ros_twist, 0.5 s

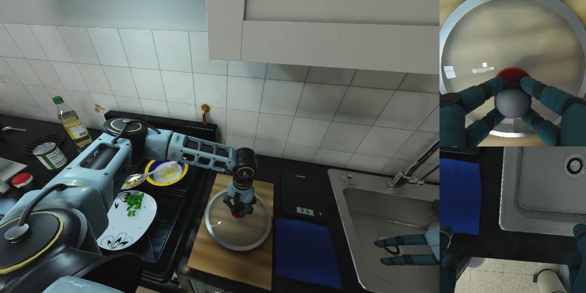R 498 -260 194, 16 8 -98, 43 -90 0, 112, tips 18 -71 128, 19 71 128, -19 71 129, -19 -71 128. L 448 176 86, 0 0 -100, 12 -99 0, 14, tips 19 15 129, 19 -16 129, -19 -15 129, -19 16 130. Base. Head 33 41. Camera 122 45 666, 63 41 -66, 54 -84 0

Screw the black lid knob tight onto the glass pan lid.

right_twist: {linear: {x: 0.000, y: 0.000, z: 0.000}, angular: {x: 0.00, y: 0.00, z: 0.00}}
right_gripper: {position: 0.112}
right_thumb: {thumb_x: 0.000, thumb_y: 0.000, thumb_z: 0.000}
right_index: {index_x: 0.000, index_y: 0.000, index_z: 0.000}
right_middle: {middle_x: 0.000, middle_y: 0.000, middle_z: 0.000}
right_ring: {ring_x: 0.000, ring_y: 0.000, ring_z: 0.000}
left_twist: {linear: {x: 0.000, y: 0.000, z: -0.001}, angular: {x: 0.00, y: 0.00, z: -1.75}}
left_gripper: {position: 0.000}
left_thumb: {thumb_x: 0.000, thumb_y: 0.000, thumb_z: 0.000}
left_index: {index_x: 0.000, index_y: -0.002, index_z: 0.002}
left_middle: {middle_x: 0.000, middle_y: 0.000, middle_z: 0.000}
left_ring: {ring_x: 0.000, ring_y: 0.000, ring_z: 0.000}
cmd_vel: {linear: {x: 0.000, y: 0.000}, angular: {z: 0.000}}
head: {pan: 0.00, tilt: 0.00}
